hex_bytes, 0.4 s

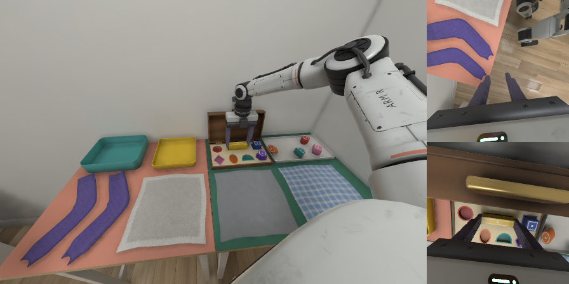R 119 449 531, 0 100 0, 100 0 10, 89. L -427 339 44, 0 100 0, 52 0 -86, 44. Base. Head -31 39. Camera 1274, 0 64 77, 100 0 0

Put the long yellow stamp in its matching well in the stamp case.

80180385480080080061E800800800800800800A7C800800800800800
